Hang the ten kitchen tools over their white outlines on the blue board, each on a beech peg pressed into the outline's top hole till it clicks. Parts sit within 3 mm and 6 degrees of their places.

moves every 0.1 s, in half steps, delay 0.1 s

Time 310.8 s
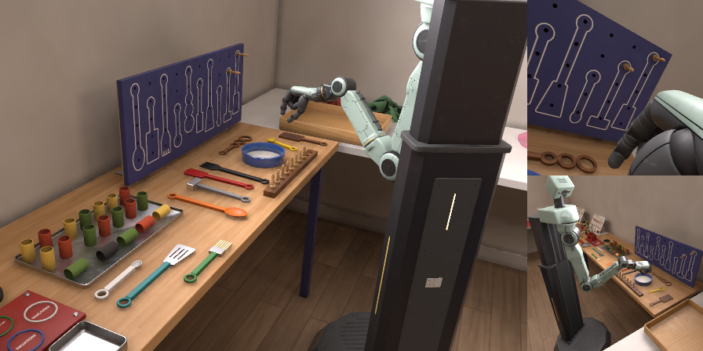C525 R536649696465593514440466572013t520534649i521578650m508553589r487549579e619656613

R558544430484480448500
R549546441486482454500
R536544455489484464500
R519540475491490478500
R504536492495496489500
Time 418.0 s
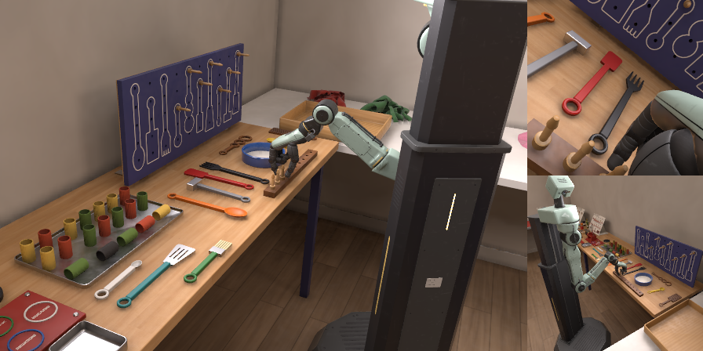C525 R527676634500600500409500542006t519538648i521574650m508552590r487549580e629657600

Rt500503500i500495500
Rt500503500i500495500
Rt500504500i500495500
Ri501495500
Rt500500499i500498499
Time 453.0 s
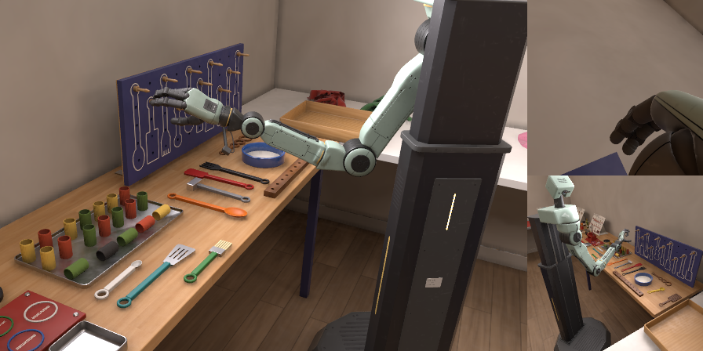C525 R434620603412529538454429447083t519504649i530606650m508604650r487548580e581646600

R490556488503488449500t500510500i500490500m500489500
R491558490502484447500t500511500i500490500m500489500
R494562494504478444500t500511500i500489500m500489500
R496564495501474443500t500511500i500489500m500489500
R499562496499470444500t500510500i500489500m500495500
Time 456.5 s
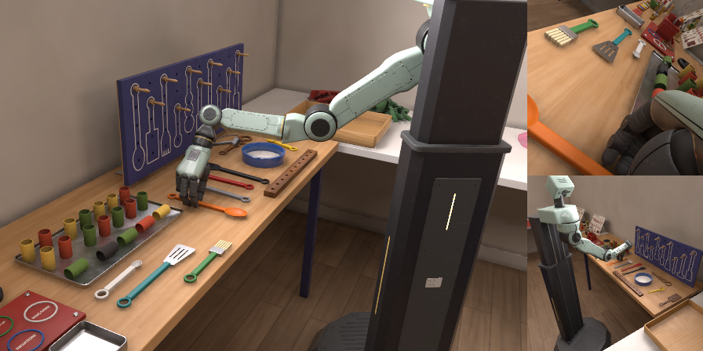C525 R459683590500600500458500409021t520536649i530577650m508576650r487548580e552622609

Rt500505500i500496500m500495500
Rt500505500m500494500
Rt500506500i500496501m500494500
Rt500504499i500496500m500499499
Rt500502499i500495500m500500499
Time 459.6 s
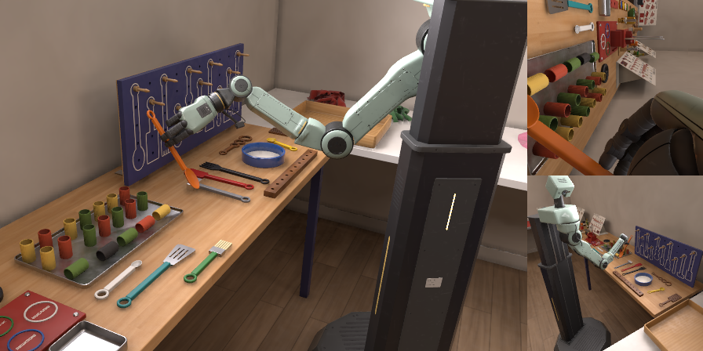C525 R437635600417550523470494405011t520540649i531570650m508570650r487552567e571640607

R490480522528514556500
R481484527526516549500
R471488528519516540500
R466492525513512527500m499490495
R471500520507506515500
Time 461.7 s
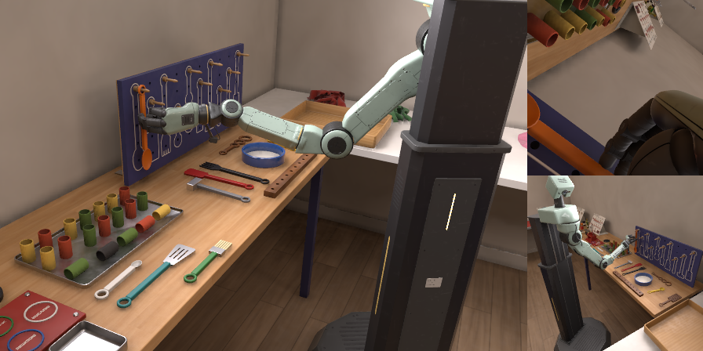C525 R417628615409502541459502409011t520540649i531570650m508570650r487552567e566635608

hold
hold
R502502499
R502504499
R502508499
R500510500t501514496i499493498m500492497
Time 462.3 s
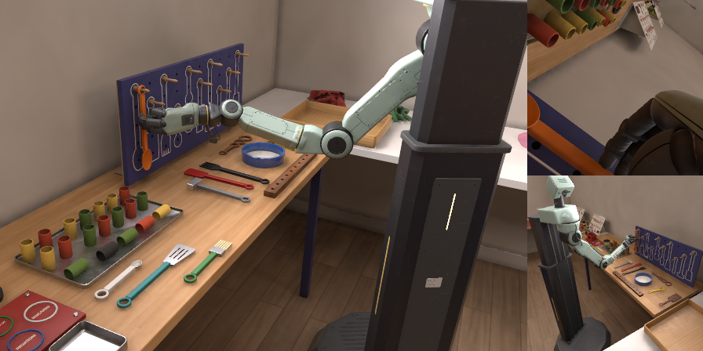C525 R417629615409502541459502409011t520540649i531570650m508570650r487552567e566636608

Rt500505499i499498499m500497499
Rt500499500i500501500m500501500
R502502499
Ri500501500m500501500
Rt501500500i500501500m500501500
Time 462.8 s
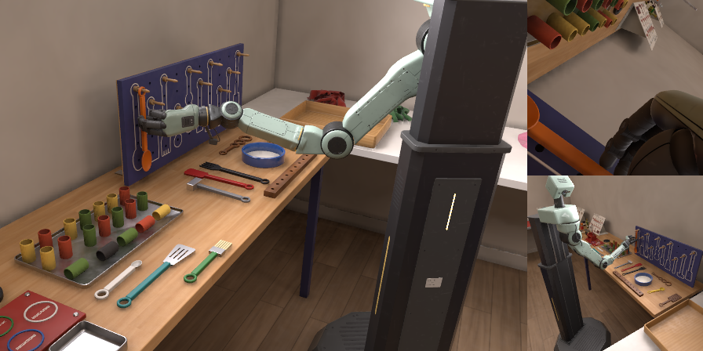C525 R418630615409502541459502409015t519538649i531571650m508571650r487552567e566636608

Rt501498500i500503500m500503500
Rt500494499i500507499m500507499r500499503
Rt500494499i500507499m500508499r500499506
Ri500505500m500505500r500499506
Rt500499500r500499506
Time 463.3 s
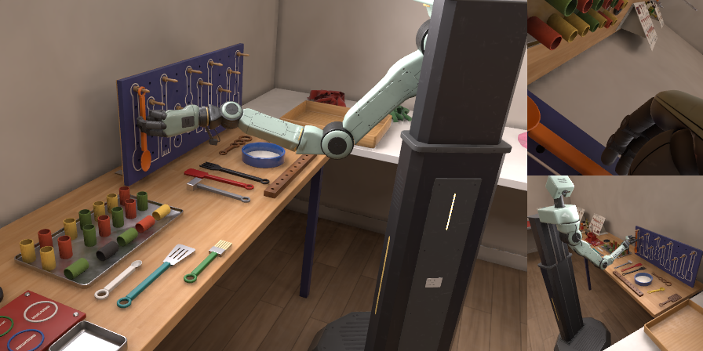C525 R418630615409502541459502409027t520532649i531579649m508579649r487551572e566636608

Rr500498505
Rr500498505
hold
hold
R513500494
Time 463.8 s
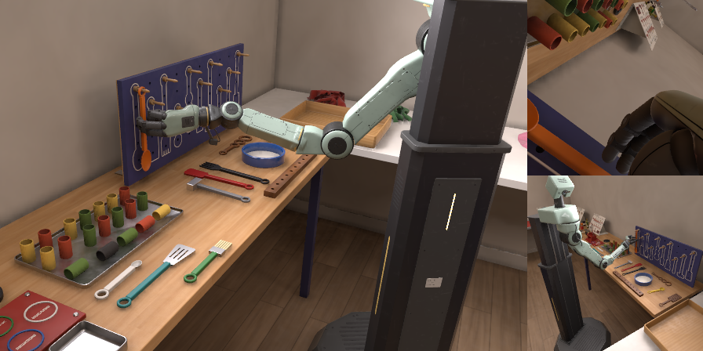C525 R418630615409502541459502409029t520532649i531580650m508579650r487548579e566636608

R529500487
R550500478
R563500474499498496500
R569514480490494480500
R570530491480492464500
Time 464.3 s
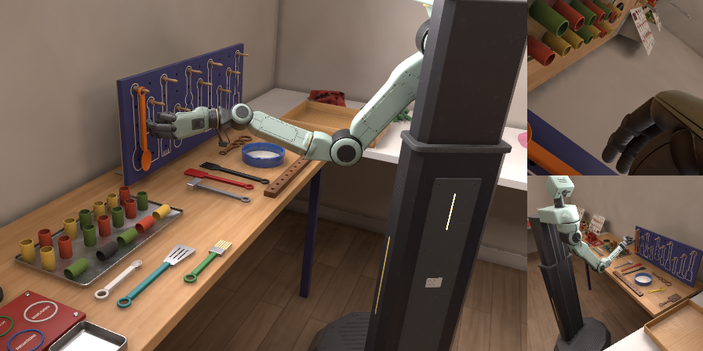C525 R429631609408506539461502408029t520532649i531580650m508579650r487548579e577643606

R570540501475492453500
R564544505473494446500
R561546506473496441500
R559544507473498439500
R558542505475500439500
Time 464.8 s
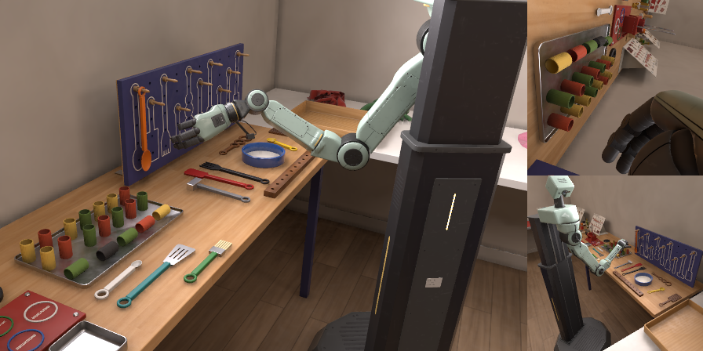C525 R448644608421555527466497406029t520532649i531580650m508579650r487548579e578644610

R558542505476500438500
R560542504476502438500
R560540504477504440500
R562542504479504440500
R560544504481504441500
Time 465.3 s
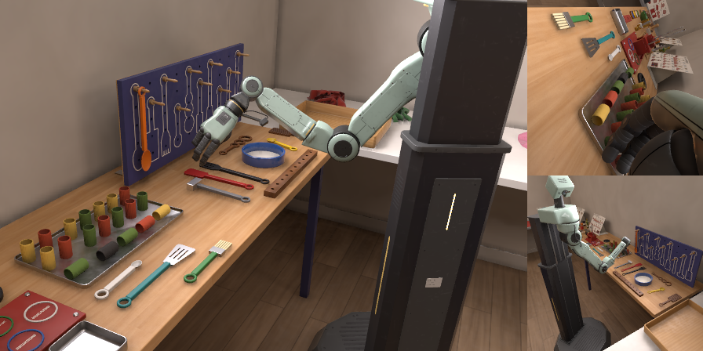C525 R467658608463592511462496408029t520532649i531580650m508579650r487548579e571638614

R551546503484504448500
R540548500487504458500
R523544501492502473500
R509536501496500487500
R503520501
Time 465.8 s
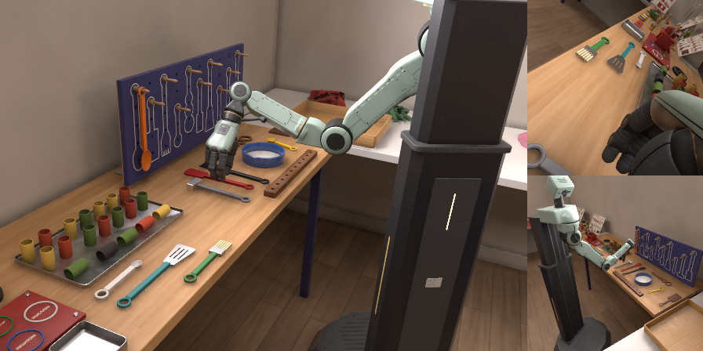C525 R479671608499600500459499409029t520532649i531580650m508579650r487548579e568635617

R500506500
hold
hold
R497506499t500501500i500498500m500499500
R494516500i500499500
R489526499t500507499i500496499m500497499r500500499
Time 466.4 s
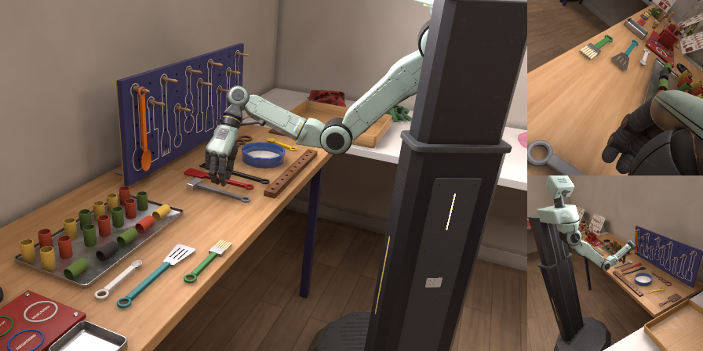C525 R479673608500600500459499409027t520533649i531579650m508579650r487548579e567635617

R489532499500498500500t500501500i500498500m500499500r500500501
R492534500t500502500i500498500m500499500r500500501
R496532499t500508498i499496499m500496499r500500498
R500526500t500501500i500499500m500499500r500501500
R500518500t500498500i500501500r500500501
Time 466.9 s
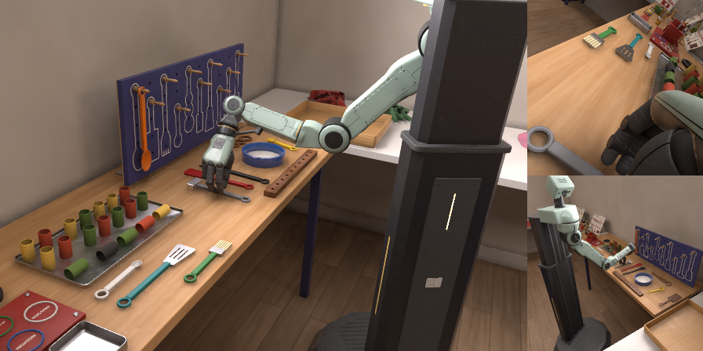C525 R476682608500600499460500409017t520539648i530574649m508575649r487548578e567635617

R500510500t500495502
Rt500498501
Ri500499500m500499500
Rt500503500i500496500m500496500
Rt500504500
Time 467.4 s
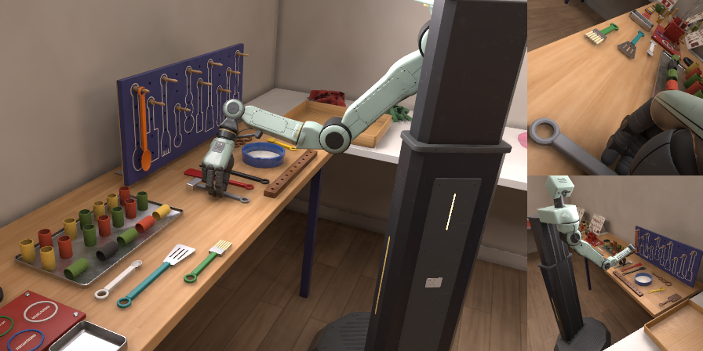C525 R476683608500600500459500409018t520538649i531575650m508575650r487548580e567635617

Rt499505500i500496500m500496500
Rt499505500i500496500m500496500
Rt499501500i500501500m500495500
Rt500506498i500498499m500498499r500500499
Rt501516495i499494498m500495497r500500497
Rt502526491i498489497m499491495r500500496
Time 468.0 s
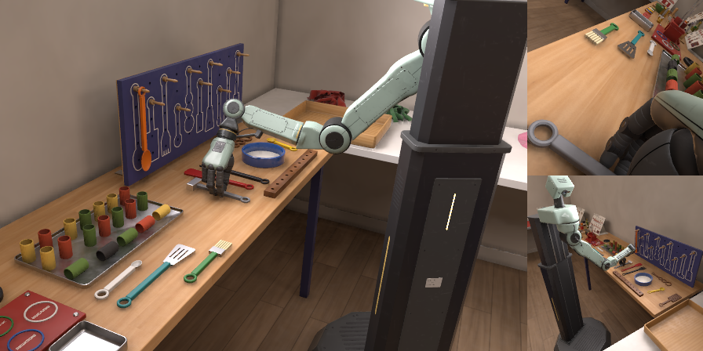C525 R476683608500600500459500409013t520539649i531572650m508571650r487548580e567635617

Rt502526490i498489496m499489495r500500496
Ri498488496r500500496
R499500498t503525491r500500497
Rm500489495r500500497
R500498500r500501497
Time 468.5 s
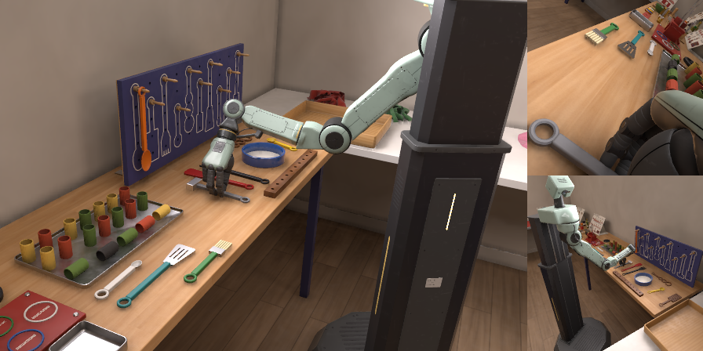C525 R476683608500600500459500409010t520541649i531571650m508571649r487548573e567635617

hold
Rr500501497
hold
R502496499r500501497
R502482499
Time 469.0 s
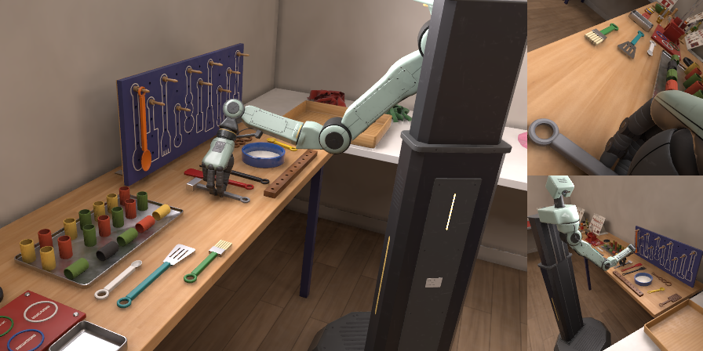C525 R476683608500600499459499409010t520542649i531571650m508571649r487550569e567635617

R501466502500502500500
R499456517493510504500r500501499
R501456537483518507500
R505460563472530511500
R505466584467538515500
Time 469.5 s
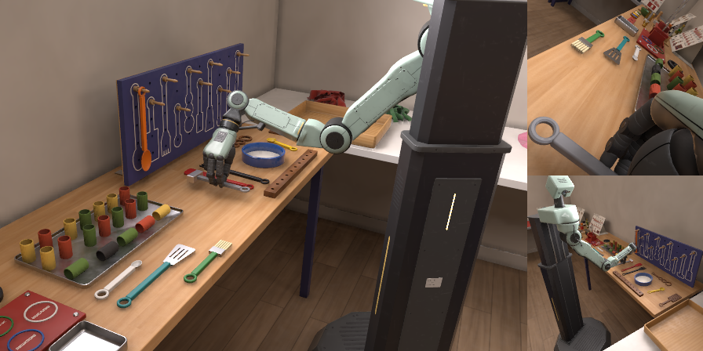C525 R476674613496600491451490414010t520542648i531571650m508571650r487551567e571637622

R506470594463544516500
R508472598461546516500
R510474599461548516500
R513478601461548516500
R514480598462548518500
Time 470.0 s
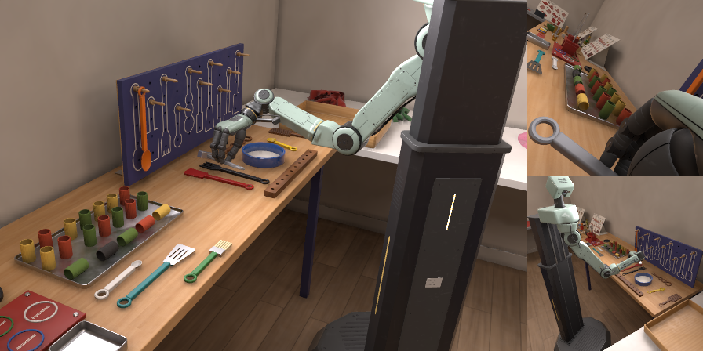C525 R478665639471589464425456451010t520542649i531571650m508571650r487551567e586643631

R514480598462548518500
R516480598461548516500
R518480597461548516500
R517482595461548516500
R517482595461548516500
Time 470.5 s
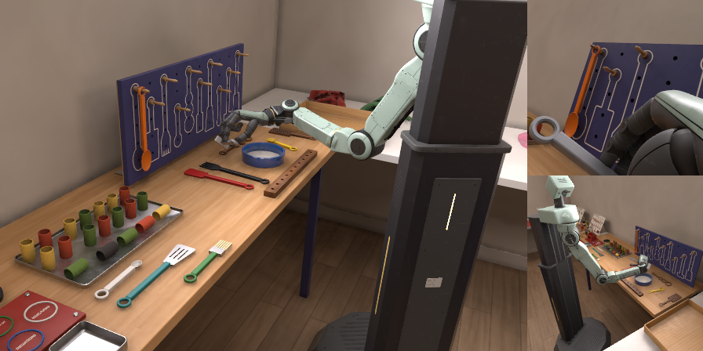C525 R481658666439565455424435508010t520542649i531571650m508571650r487551567e598647632

R519484595462548518500
R521484594462546518500
R521486594461546516500
R521484594461548516500
R523484593460548519500
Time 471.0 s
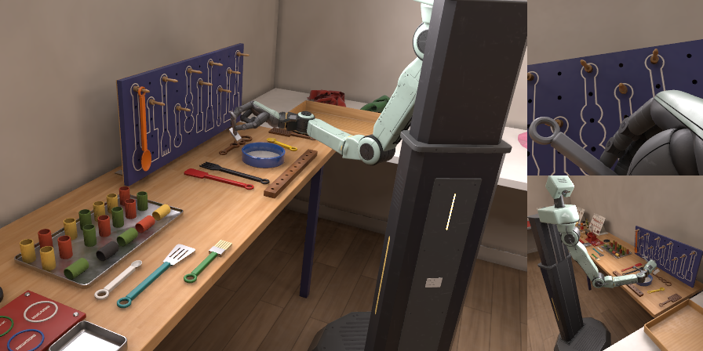C525 R486652693413537468451438561010t520542649i531571650m508571650r487551567e605650629

R523486593460546519500
R523486593462546518500
R523486593462548518500
R520486592460548521500
R520484590462548520500
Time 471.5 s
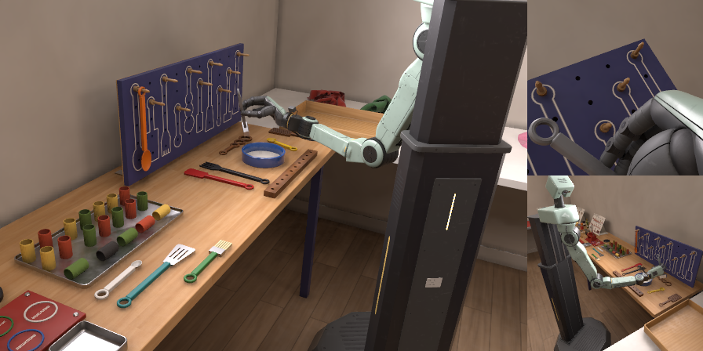C525 R493647721401513500495464593010t520542649i531571650m508571650r487551567e605651628

R514486584466546519500
R508486579470544518500
R498488568474540517500
R486490555477534513500
R476492537486520509500
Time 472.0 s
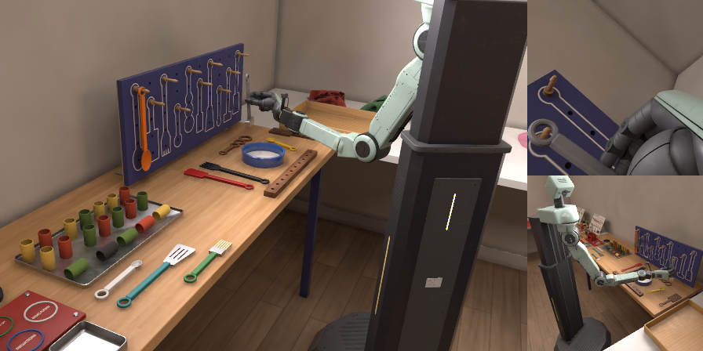C525 R497644744407500536536495593010t520542649i531571650m508571650r487551567e596646634

R470496518494508502500
R479498507
R489498499
hold
hold
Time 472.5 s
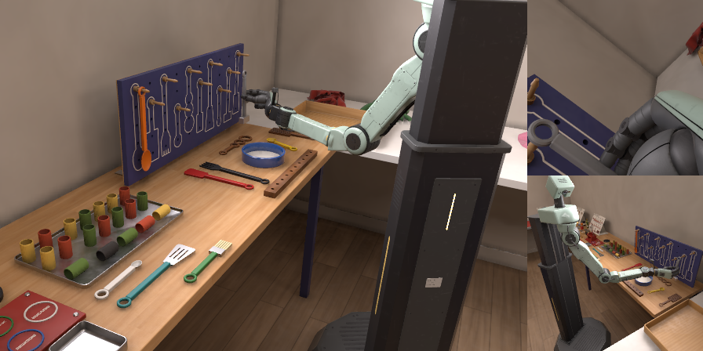C525 R492643748409500542542500591010t520542648i531571650m508571650r487551567e592643636

R495500504505504503500
R489502505508506504500
R482500503508504506500
R476498505t503524491i498487495m499488494
R472496511
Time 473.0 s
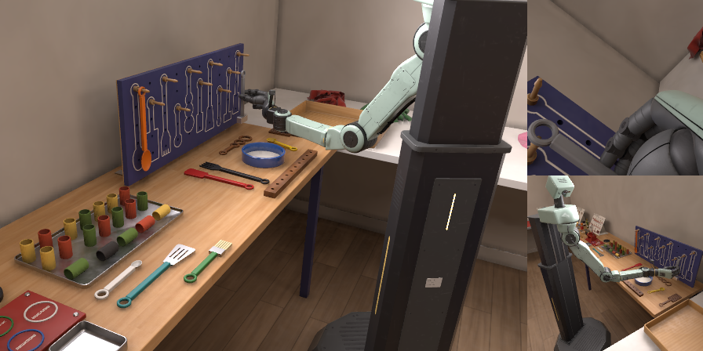C525 R489643750411495545545497589010t520542648i531571650m508571650r487551567e587640639

R471498513
R471500513
R474500510
R482500508
R491500505
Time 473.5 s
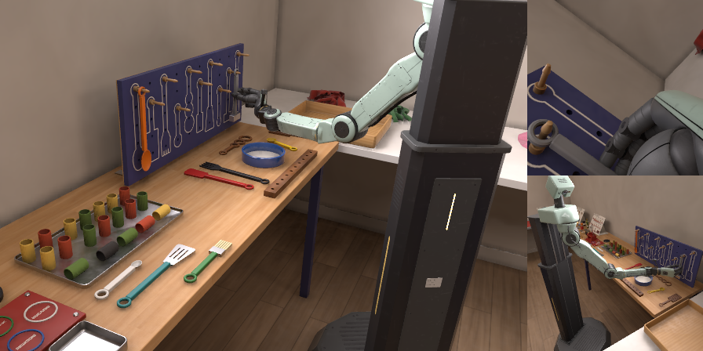C525 R482643753411495545545497589010t520542649i531571650m508571649r487551567e581634644

hold
hold
R502502499500498500500
R503506501
R503508501
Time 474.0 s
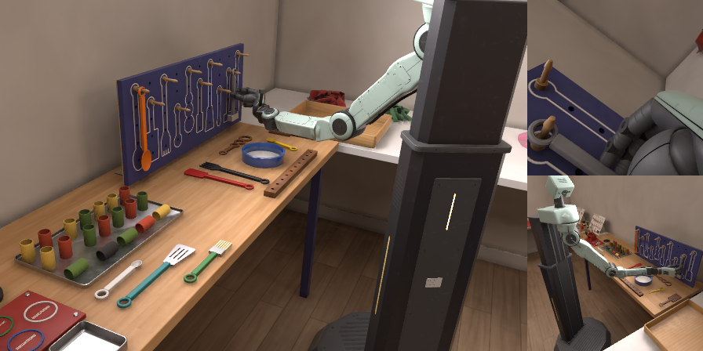C525 R481644753410495544544497590010t520542649i531571650m508571649r487551567e580634644

R502508499t502518494i498491497m499491496
Rt501506498i499497499m500497499
Rt500499500i500501500m500501500
hold
Ri500501500m500501500
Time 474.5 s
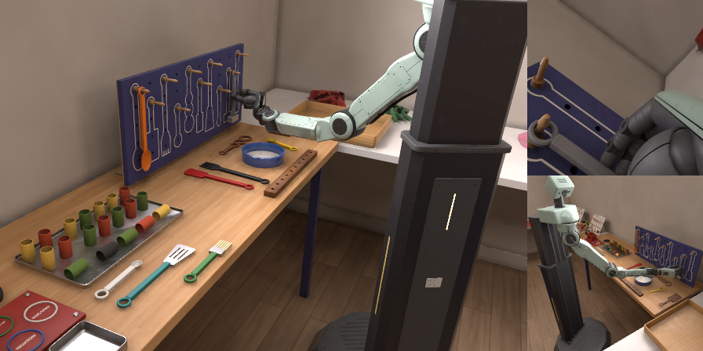C525 R481645753410495544544497590014t520540649i531572650m508572650r487551567e580634644

Rt500500499i500501500m500501500
Rt500498500i500503500m500503500
Rt500493500i500507500m500507500r500499504
Rt500493500r500498506
Ri500503500r500499506
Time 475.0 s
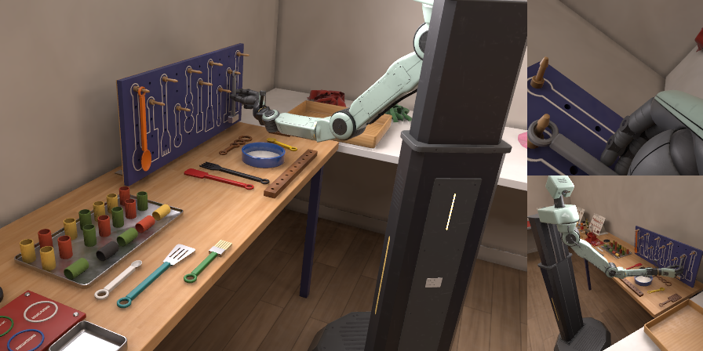C525 R481645753410495544544497590023t520535649i531578650m509577650r487551569e580634644

Rt500499500r500499507
Rr500499506
Rr500499505
hold
hold
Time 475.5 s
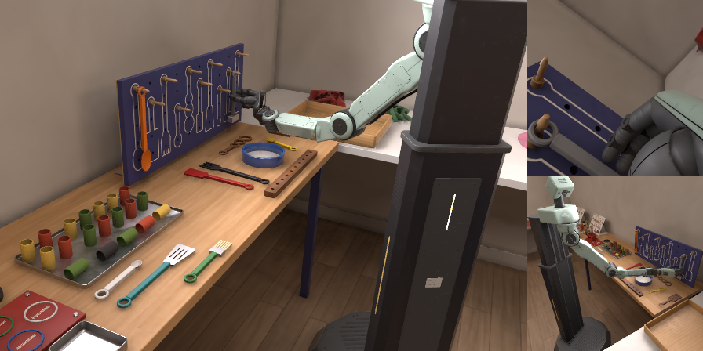C525 R481645753410495544544497590028t520533649i531579650m509580650r487549579e580634644

hold
R500500500
hold
hold
hold
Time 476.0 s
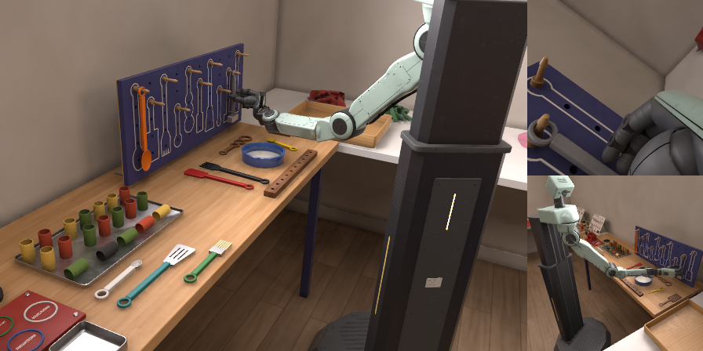C525 R481645753410495544544497590028t520533649i531579650m509580650r487549579e580634644

hold
hold
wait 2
R511500496
R522500491
R538500482
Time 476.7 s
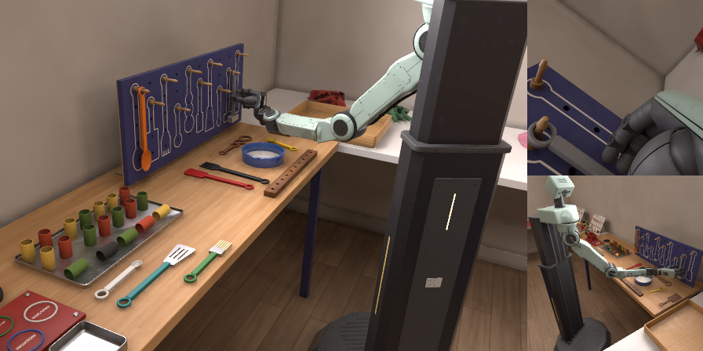C525 R484645752410495544544497590028t520533649i531579650m509580650r487549579e583636643

R552500479499496498500
R576508487501484496500
R594514498504472492500
R592518505503470489500
R576516510500474485500
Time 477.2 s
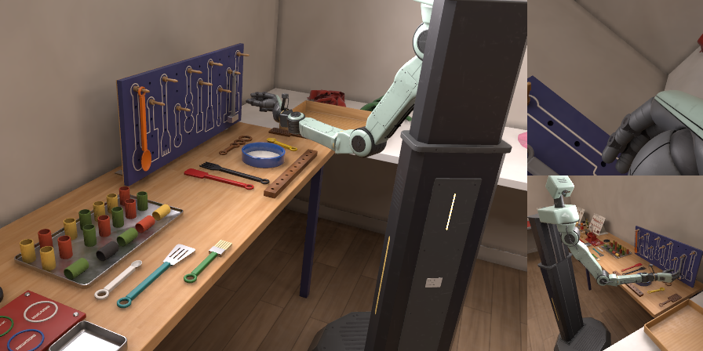C525 R503649749404501529529494596028t520533649i531579650m509580650r487549579e601647636

R564514511497476484500
R564516511496478480500
R569516512496480474500
R571516513497482470500
R567514513496486466500
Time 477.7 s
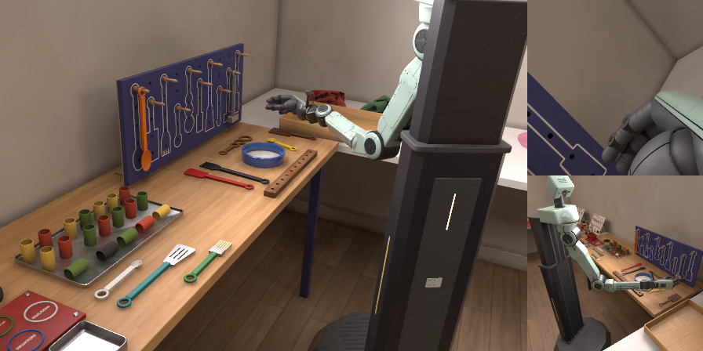C525 R522654751403523509508494600028t520533649i531579650m509580650r487549579e611648638

R562512510494492462500
R559510509494496460500
R559510507492500454500
R558508505491504450500
R558508505490508447500
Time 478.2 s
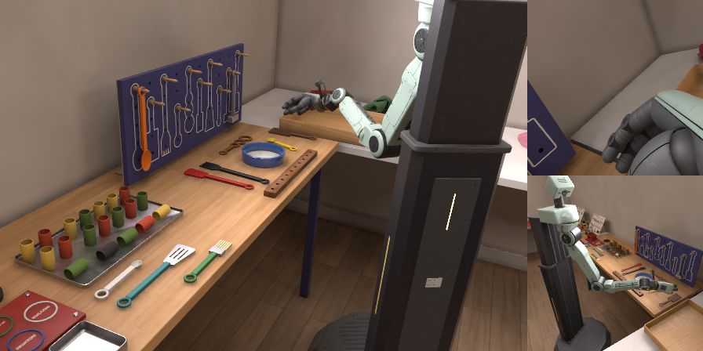C525 R540659753419559504504500600028t520533649i531579650m509580650r487549579e614648641

R558508503488514443500
R556506499488518441500
R555506495490520440500
R552508492489520438500
R550508491488522441500
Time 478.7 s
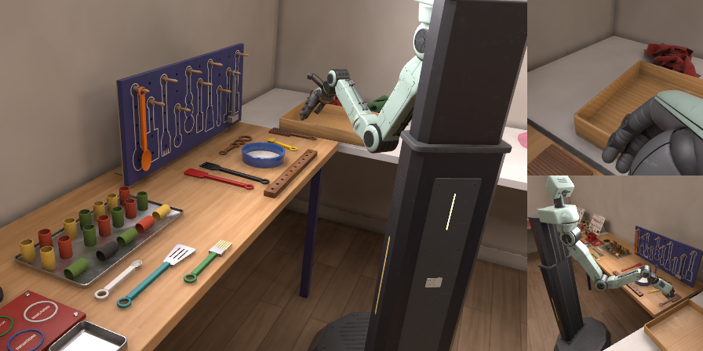C525 R558663752462592505524504597028t520533649i531579650m509580650r487549579e608644646

R545512490489522445500
R534516489491520452500
R522522491493514464500
R509530495495508478500
R499530498
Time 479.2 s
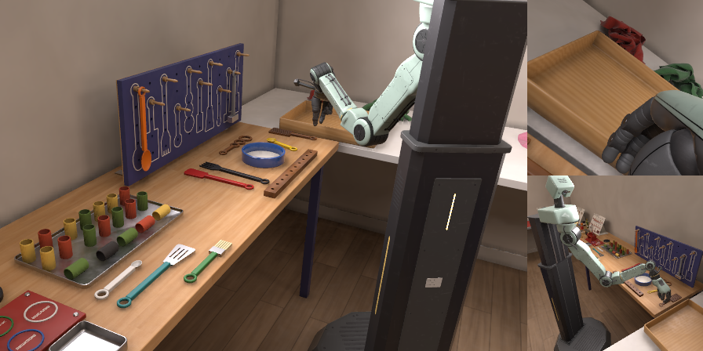C525 R569668749498600500541500591028t520533649i531579650m509580650r487549579e601640649

R496516499499500496500
hold
hold
R500500500
R496502501t500502500i500497500m500497500
R489508504t500503500i500498500m500498500
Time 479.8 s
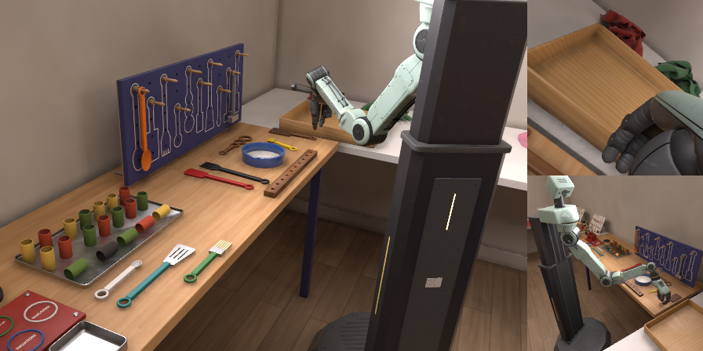C525 R569671749500600500541500591028t520533649i531579650m509580650r487549579e600640649

R475514508t499500500i500499500m500499500
R461522514t500501500i500499500m500499500
R448526516500502500500t500507498i499496499m499496498r500500499
R443528518t499500500i500499500m500499500r500500501
R445526517503502501500t500499500i500501500
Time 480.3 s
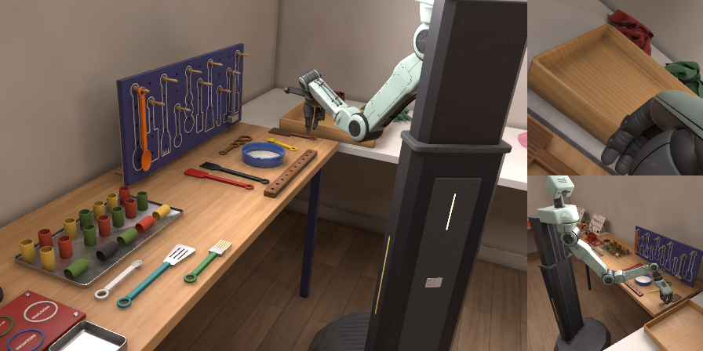C525 R559676753500600499542500591018t520538648i530575649m508575649r487549579e594635653

R450526516503502501500t500497501r500500501
R464522511
R479520507
R490516503
R498510501
